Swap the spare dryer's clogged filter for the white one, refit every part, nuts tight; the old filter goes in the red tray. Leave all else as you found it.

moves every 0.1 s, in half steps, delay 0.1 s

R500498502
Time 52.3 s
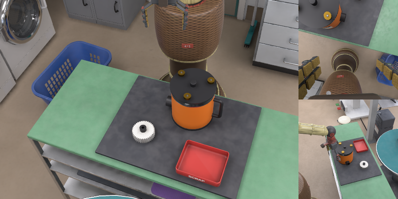C551 R499734531500600500400500509132e525625625

B502501500
B509503500
B518506500
B526510500
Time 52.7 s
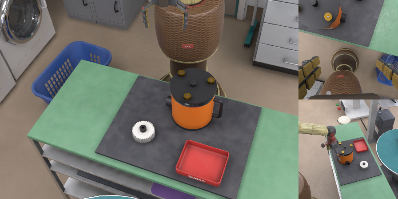C551 R500734528500600500400500509132e526626620

B532512500
B536514500
B538514500
R500494508 B538514500
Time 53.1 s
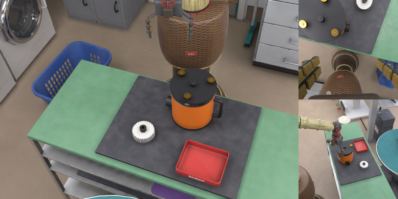C551 R505735511500600500400500509132e530626605

B536513500
B531512500
B524509500
B516506500
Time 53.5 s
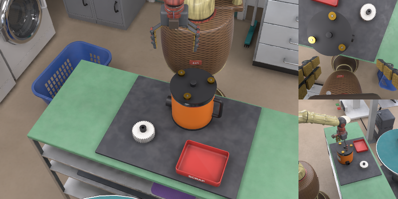C551 R508735498500600501400500509132e534625592

B508503500
hold
hold
hold
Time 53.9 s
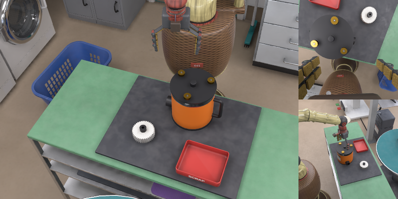C551 R509734497500600500400500509132e535625591

hold
R500504498500520500460
R502506500500544500460
R504512502500570500460
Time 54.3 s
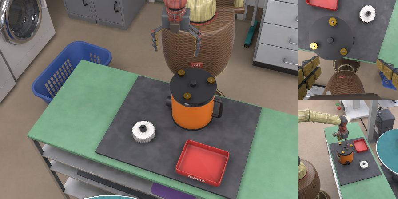C551 R509735496500600500403500524132e534626589

R506516500500590500500
R506520498498604500500
R508520498498608500500
R508520498500610498460
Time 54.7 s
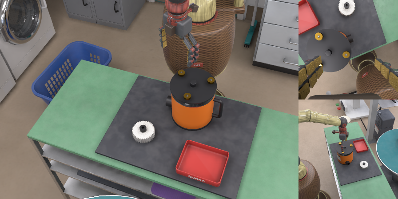C551 R511741495500600500453500588114e534626588

R508520498500612498460
R506520498500612500460
R506520498500610500460
R506520498500610500460
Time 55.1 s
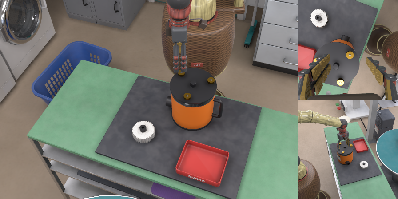C551 R512745494500600501523499597089e534627585

R506520498500612500460
R506522498500612500463
R506520498498610500500
R506518500500598500500
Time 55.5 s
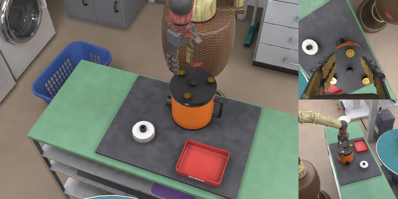C551 R514751493500600500591499541052e533628582

R506514500500584500500
R504510500500562500500
R502506502500542500500
R500502502500522500500
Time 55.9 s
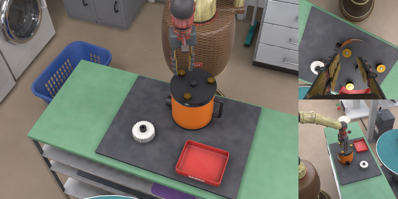C551 R514753493501600501600499501046e533629581

R500498502
hold
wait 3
R498496504
R498494504
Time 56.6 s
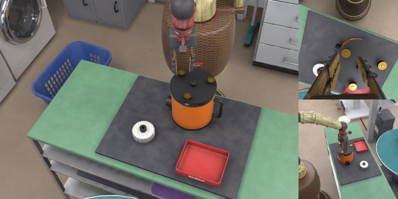C551 R514753493500600501600500500046e533629581

hold
hold
hold
R493516514498502502500
R489534523498502502491
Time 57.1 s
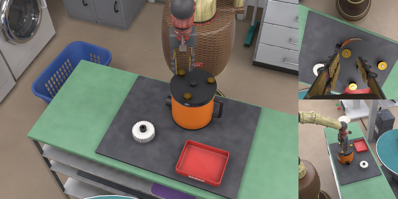C551 R514753493500600500600500500046e533629581

R493542520500502500500
R498536508500502500470
R498522502
hold
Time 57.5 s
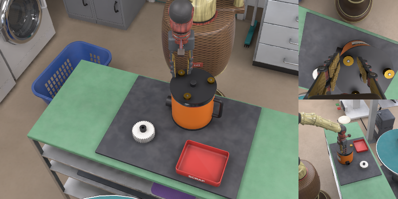C551 R513762496500600500600500498046e533630579

hold
hold
hold
hold
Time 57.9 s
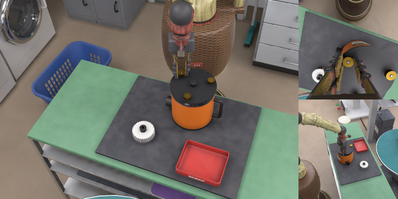C551 R513762496500600500600500499026e533630579

hold
hold
hold
hold
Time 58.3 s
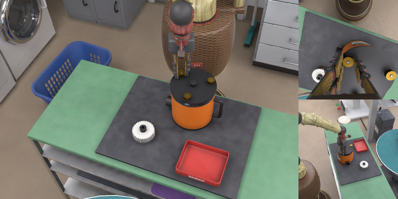C551 R513762496500600500600500499025e533630579

hold
R498496502500454500500
R498496502500408500500
R498496502500388500500
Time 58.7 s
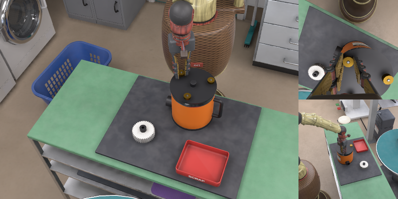C551 R513762496500600500592500540025e533630579

R498496502500386500500
R498496502500386500500
R498496502500388500500
R498496502500388500500
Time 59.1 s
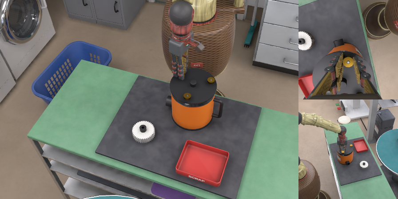C551 R513762496500600500542500591025e532630579

R496496502500386500500
R496496502500386500500
R496496502500388500500
R496496502500388500500
